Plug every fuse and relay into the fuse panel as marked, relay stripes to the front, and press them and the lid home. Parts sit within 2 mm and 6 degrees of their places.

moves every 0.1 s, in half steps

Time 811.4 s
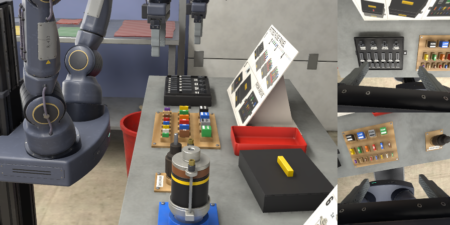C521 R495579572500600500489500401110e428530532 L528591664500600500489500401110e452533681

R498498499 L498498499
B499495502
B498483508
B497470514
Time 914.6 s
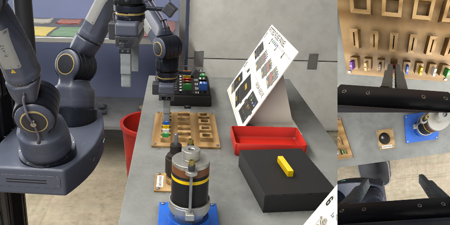C521 R481578507500600500493500400110e404532514 L502642602500600500498500400004e464536652

hold
L499488502
L498470504
L498452514
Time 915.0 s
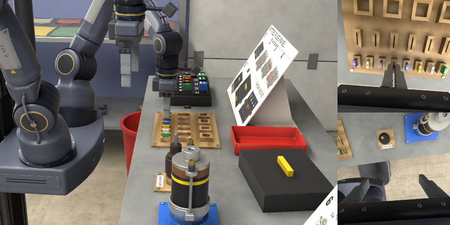C521 R481578507500600500493500400110e404532514 L502638602500600500498500400004e463535653

L500440532
L503444560
L505458588
L506474606
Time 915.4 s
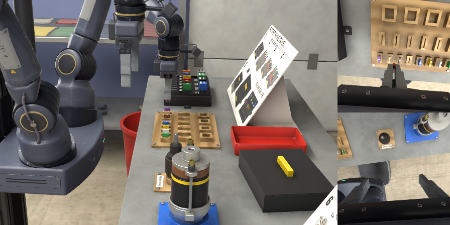C521 R481578507500600500493500400110e404532514 L503627617500600500498500400004e452532662

L507490609
L507496609
L506498611
L505500608
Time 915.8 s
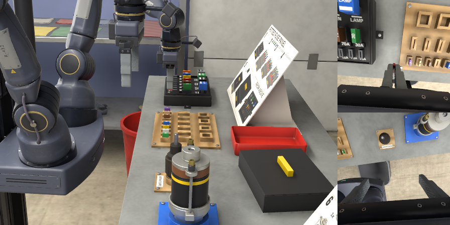C521 R481578507500600500493500400110e404532514 L504626637500600500498500400004e443532670

L506500611
L507500609
L506498611
L506498611
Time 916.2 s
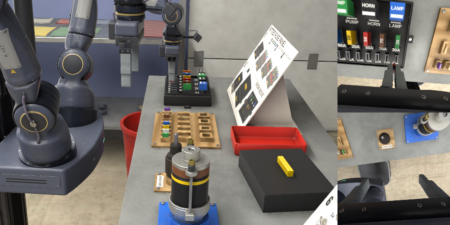C521 R481578507500600500493500400110e404532514 L506627663500600500498500400004e438532673

L506498611
L507500609
L507500604500500500500
L506502600
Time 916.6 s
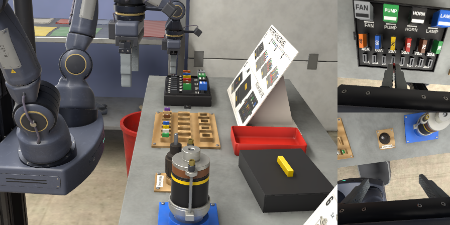C521 R481578507500600500493500400110e404532514 L507627684500600500498500400004e438533674

L506504591
L504506575
L502508557
L501512539
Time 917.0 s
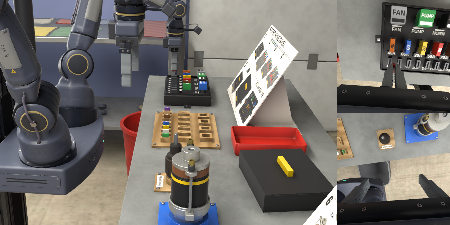C521 R481578507500600500493500400110e404532514 L509628701500600500498500400004e443534677

L501516520
L500514506
L498506499
hold
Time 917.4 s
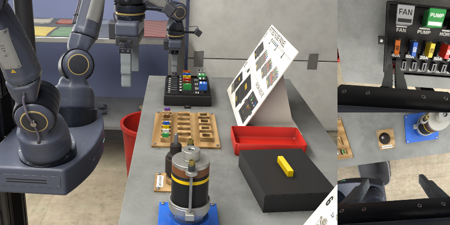C521 R481578507500600500493500400110e404532514 L509631703500600500498500400004e445535678

hold
L498500499
L498504499
L498508499
L498510499
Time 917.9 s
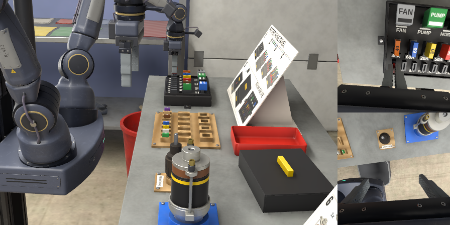C521 R481578507500600500493500400110e404532514 L509632703500600500498500400004e445535678

L496514498
L496518498
L496520498
L498518499
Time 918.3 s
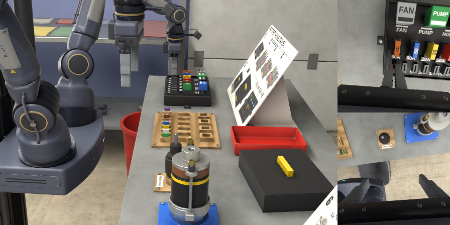C521 R481578507500600500493500400110e404532514 L509634703500600500498500400004e446536678

L498512499
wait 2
L498504499
L498498499
hold
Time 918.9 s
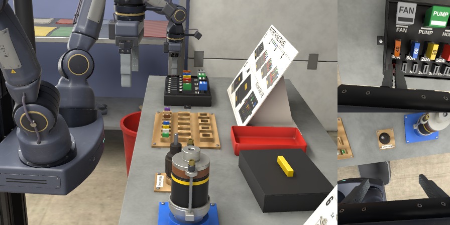C521 R481578507500600500493500400110e404532514 L509634703500600500498500400004e446536678

hold
L498498499500500500512
hold
hold
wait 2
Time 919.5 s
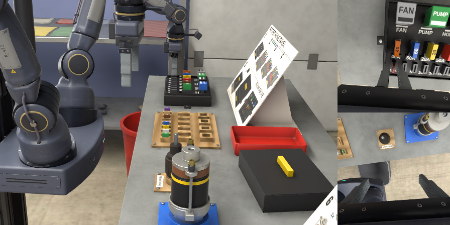C521 R481578507500600500493500400110e404532514 L509634703500600500498500400016e446536678

hold
L496494498
L498480495
L498466484
L496468453
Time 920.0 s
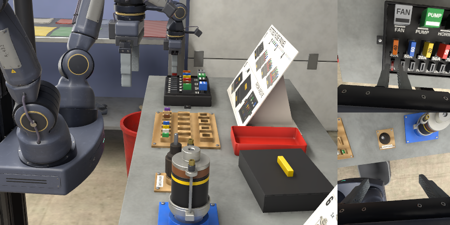C521 R481578507500600500493500400110e404532514 L509630701500600500498500400016e444535677

L492480421
L490490398
L490494388
L491498386
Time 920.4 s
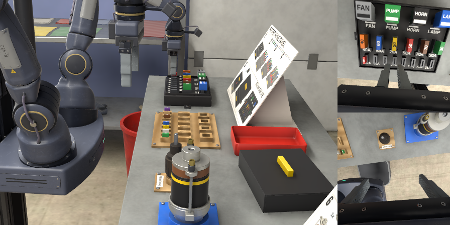C521 R481578507500600500493500400110e404532514 L507627681500600500498500400016e438532674

L491500386
L492500384
L492498384
L491498386
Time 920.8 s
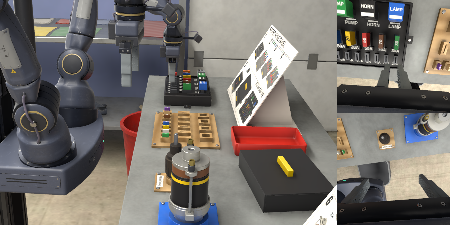C521 R481578507500600500493500400110e404532514 L506627657500600500498500400016e439532672

L490500383
L491498386
L491498386
L492498384
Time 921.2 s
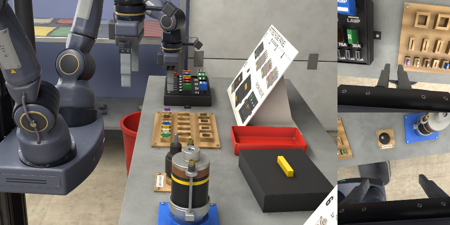C521 R481578507500600500493500400110e404532514 L505627632500600500498500400016e445532668

L492500384
L493500387
L490500388
L491498386
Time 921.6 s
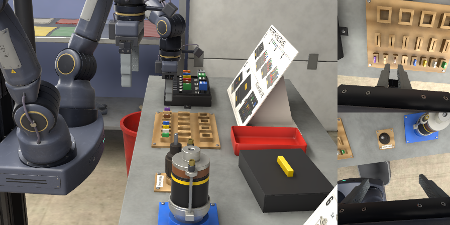C521 R481578507500600500493500400110e404532514 L503627608499600500498500400016e456533658

L491498386e549514440
L491504386
L490512392
L492526408
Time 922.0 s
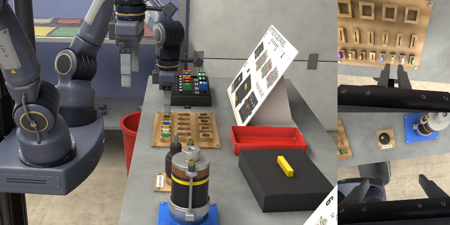C521 R481578507500600500493500400110e404532514 L502628586499600500498500400016e465536644

L494538426
L496548453
L498548480
L499540497
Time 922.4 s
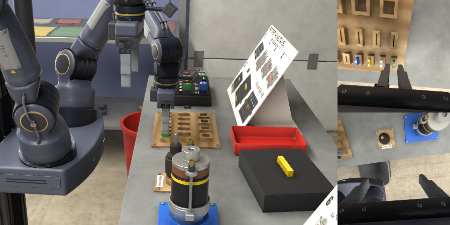C521 R481579507500600500493500400110e404532514 L501638572499600500498500400016e471541633

L499526502
L498514504
hold
hold
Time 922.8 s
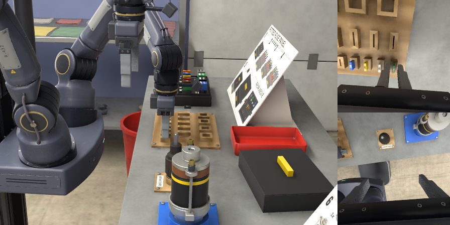C521 R481578507500600500493500400110e404532514 L501642572500600500498500400016e472542632

hold
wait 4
L498498504501500498484
hold
L497498501
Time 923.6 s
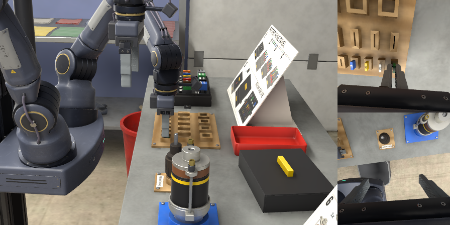C521 R481578507500600500493500400110e404532514 L501642572500600500498500400005e472541632

hold
hold
hold
L499488502
L499470502
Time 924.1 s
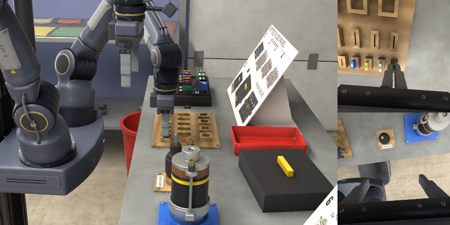C521 R481579507500600500493500400110e404532514 L501641572500600500498500400004e472541632

L498450514
L499438534
L502442564
L505460588
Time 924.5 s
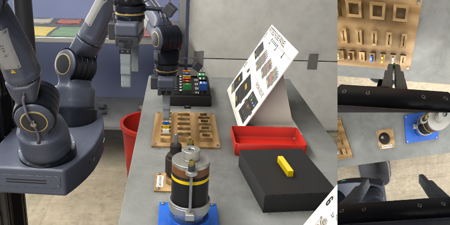C521 R481579507500600500493500400110e404532514 L502628581501600500498500400004e466537640

L507476604
L505490608
L504496610
L504498610
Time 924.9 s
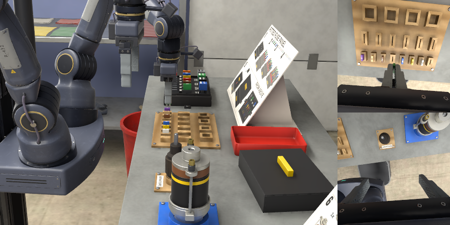C521 R481578507500600500493500400110e404532514 L503626601500600500498500400004e457533655

L505500613
L505500613
L505500613
L506498611
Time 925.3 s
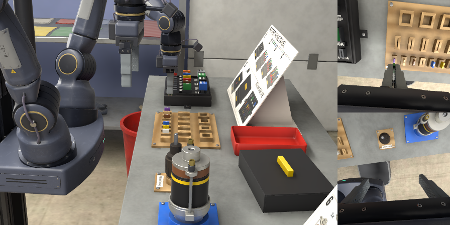C521 R481578507500600500493500400110e404532514 L504627625500600500498500400004e448532666

L505498608
L505498608
L504500610
L505500608
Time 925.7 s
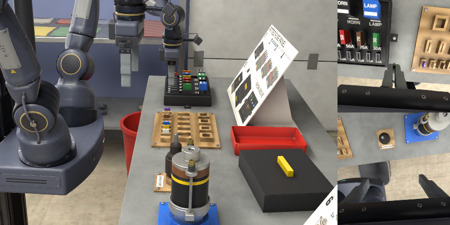C521 R481578507500600500493500400110e404532514 L506627648500600500498500400004e440532671

L506498611
L507498609
L505500608
L504500606
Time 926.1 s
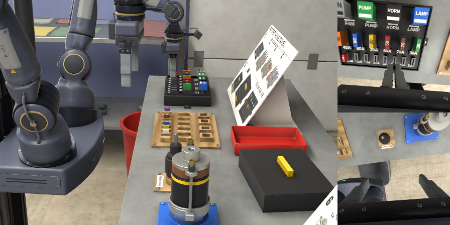C521 R481578507500600500493500400110e404532514 L507627675500600500498500400004e437532673

L504500599500500500500
L505502588
L504506575
L503508562
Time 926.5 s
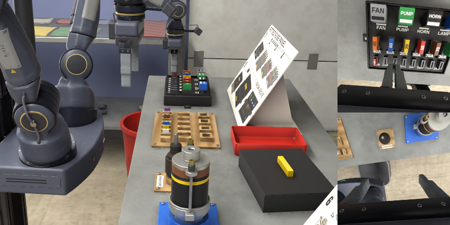C521 R481578507500600500493500400110e404532514 L508628693500600499498499400004e440533675

L500512541
L499516519
L498514504
hold
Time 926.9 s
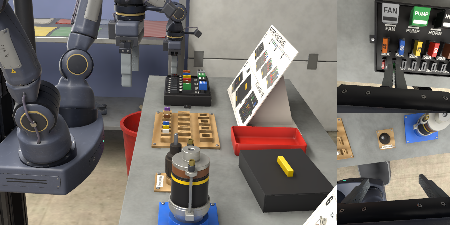C521 R481578507500600500493500400110e404532514 L508631697500600500498500400004e443534676

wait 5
L498500499
hold
hold
L498498499
hold
L498500499
L498504499
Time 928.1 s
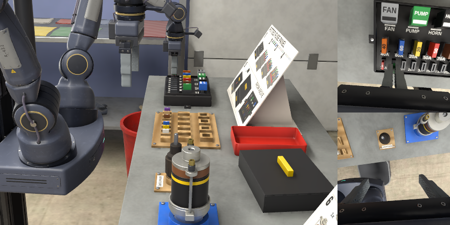C521 R481578507500600500493500400110e404532514 L509631696500600500498500400004e443534676

L498508499
L498510499
L498514499
L498516499
